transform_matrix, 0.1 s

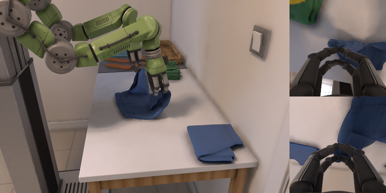R 470 -112 917, 18 3 -98, -20 98 0, 0, tips 19 -4 147, 18 5 147, -18 9 145, -18 -7 145. L 406 198 917, 14 3 -99, 20 -98 0, 0, tips 19 8 144, 18 -6 142, -18 -5 142, -18 5 142. Base. Camera 308 -971 1336, 11 89 -45, 99 -12 -1
right matrix: -0.963 -0.200 0.178 0.470 -0.197 0.980 0.035 -0.112 -0.182 -0.002 -0.983 0.917; gripper: 0.000; thumb: 0.019 -0.004 0.147; index: 0.018 0.005 0.147; middle: -0.018 0.009 0.145; ring: -0.018 -0.007 0.145
left matrix: 0.971 0.198 0.136 0.406 0.196 -0.980 0.029 0.198 0.139 -0.001 -0.990 0.917; gripper: 0.000; thumb: 0.019 0.008 0.144; index: 0.018 -0.006 0.142; middle: -0.018 -0.005 0.142; ring: -0.018 0.005 0.142
base: 0.000 0.000 0.000

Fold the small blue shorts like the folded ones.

right matrix: -0.960 -0.200 0.195 0.489 -0.195 0.980 0.042 -0.110 -0.199 0.002 -0.980 0.905; thumb: 0.019 0.026 0.126; index: 0.018 -0.036 0.115; middle: -0.018 -0.030 0.118; ring: -0.018 0.031 0.118
left matrix: 0.972 0.198 0.122 0.426 0.196 -0.980 0.028 0.200 0.125 -0.003 -0.992 0.904; thumb: 0.019 -0.014 0.130; index: 0.018 0.025 0.122; middle: -0.018 0.025 0.122; ring: -0.018 -0.025 0.122
